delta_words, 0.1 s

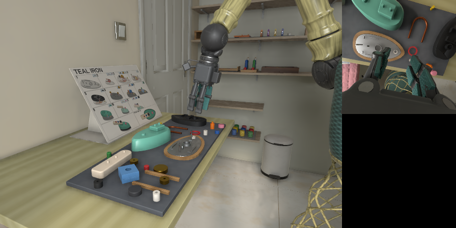R 98 164 750, -18 98 9, 49 1 87, 51. Camera 306, 0 25 97, 100 0 0

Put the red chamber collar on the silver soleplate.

R left 7 down 29 away 42 tipaway 2 cw 11 tipleft 3
